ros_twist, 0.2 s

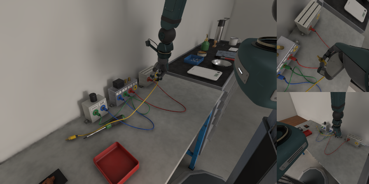R 458 -137 134, 34 51 -79, -32 -73 -60, 1, tips 17 35 106, 19 56 108, 7 45 63. Base. Camera 248 514 504, 35 -76 -54, -91 -41 -2

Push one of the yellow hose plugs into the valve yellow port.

twist: {linear: {x: 0.063, y: -0.003, z: -0.210}, angular: {x: -0.09, y: -0.11, z: 0.31}}
gripper: {position: 0.000}
thumb: {thumb_x: 0.000, thumb_y: 0.000, thumb_z: 0.000}
index: {index_x: 0.000, index_y: 0.000, index_z: 0.000}
middle: {middle_x: 0.000, middle_y: 0.000, middle_z: 0.000}
cmd_vel: {linear: {x: 0.000, y: 0.000}, angular: {z: 0.00}}
